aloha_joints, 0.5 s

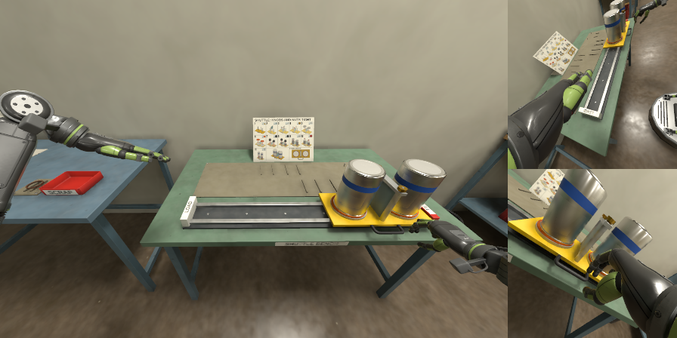R joints -62 83 35 89 0 5 85, 459 -567 99, 43 0 -90, 90 0 43, 28, tips 15 25 124, 24 68 125, 6 69 125, -10 40 66, -21 39 59. L joints 70 55 -29 79 99 -104 -21, 477 337 340, -19 -15 -97, -64 77 1, 30, tips 55 -104 74, 27 -143 97, 4 -154 102, -18 -145 98, -40 -124 84. Torso joints 402. Base. Head 0 34. Camera 110 -1 624, 82 0 -57, 0 -100 0
[1.227, 0.958, -0.510, 1.374, 1.727, -1.820, -0.364, 0.31, 0.055, -0.104, 0.074, 0.027, -0.143, 0.097, 0.004, -0.154, 0.102, -0.018, -0.145, 0.098, -0.040, -0.124, 0.084, -1.083, 1.450, 0.603, 1.547, -0.004, 0.095, 1.475, 0.29, 0.015, 0.025, 0.124, 0.024, 0.068, 0.125, 0.006, 0.069, 0.125, -0.010, 0.040, 0.066, -0.021, 0.039, 0.059, 0.402, 0.000, 0.000, 0.000, 0.001, 0.600]

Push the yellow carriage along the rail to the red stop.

[1.226, 0.958, -0.511, 1.374, 1.727, -1.819, -0.366, 0.31, 0.055, -0.104, 0.074, 0.027, -0.142, 0.098, 0.004, -0.154, 0.102, -0.018, -0.145, 0.098, -0.041, -0.124, 0.084, -1.140, 1.297, 0.793, 1.643, -0.974, 0.176, 2.345, 0.29, 0.015, 0.025, 0.124, 0.024, 0.068, 0.125, 0.006, 0.069, 0.125, -0.010, 0.040, 0.066, -0.021, 0.039, 0.060, 0.403, 0.000, 0.000, 0.000, 0.003, 0.600]
